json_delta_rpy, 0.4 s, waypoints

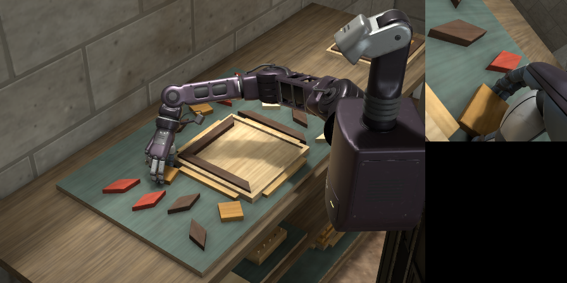R 478 -356 855, 0 0 -100, 42 91 0, 55, tips 13 6 105, 20 73 106, 5 73 105, -8 34 55, -18 33 50. Base. Camera 373 954 1924, -1 -80 -60, -100 2 -1

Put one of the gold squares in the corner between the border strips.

{"arm": {"position": {"x": -0.5, "y": -1.0, "z": 2.3}, "grip": 0.46, "thumb": {"thumb_x": 0.8, "thumb_y": 13.4, "thumb_z": -0.9}, "index": {"index_x": -0.5, "index_y": -7.8, "index_z": 0.0}, "middle": {"middle_x": 0.0, "middle_y": -8.8, "middle_z": -1.2}, "ring": {"ring_x": 0.0, "ring_y": -0.7, "ring_z": -2.9}, "little": {"little_x": 1.2, "little_y": 0.0, "little_z": -3.3}}}
